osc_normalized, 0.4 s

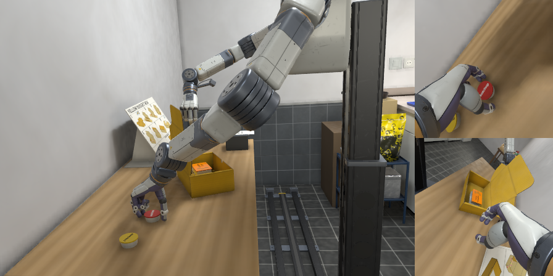R 517 -244 976, 0 0 -100, -17 99 0, 34, tips 15 23 124, 24 72 125, 6 71 125, -10 40 66, -21 39 59. L 518 284 817, 0 0 -100, -96 26 0, 69, tips 15 -5 124, 24 -89 125, 6 -90 125, -10 -41 66, -21 -39 59. Base. Camera 109 1154 1275, 24 -94 -24, -97 -23 -7

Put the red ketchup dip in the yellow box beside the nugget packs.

[0.000, 0.000, 0.000, 0.000, 0.000, 0.000, 0.29, 0.000, 0.000, 0.000, 0.000, 0.000, 0.000, 0.000, 0.000, 0.000, 0.000, 0.000, 0.000, 0.000, 0.000, 0.000, 0.000, 0.000, 0.000, 0.000, 0.000, 0.000, -0.18, -0.001, -0.046, 0.001, 0.000, 0.048, 0.000, 0.000, 0.040, 0.002, 0.000, 0.000, 0.000, 0.000, 0.000, 0.000, 0.000, 0.000, 0.000]
